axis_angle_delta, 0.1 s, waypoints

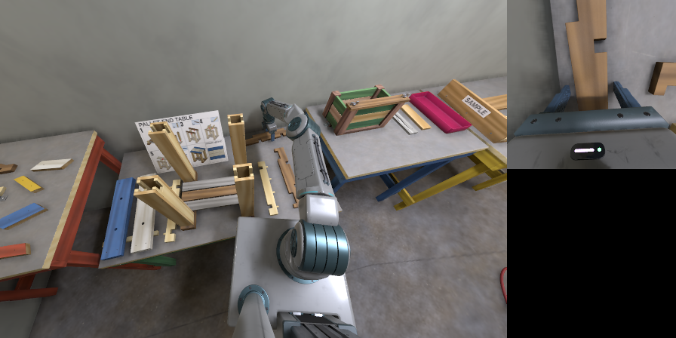R 758 87 20, 5 -11 -99, -93 -37 0, 82. Base. Camera -7 154 819, 53 3 -85, 5 -100 0

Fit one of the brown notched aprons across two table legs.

position: 0.0 0.0 -0.2; rotation: -0.68 -0.21 -0.70 0.7
base: 0.0 0.0 0.0
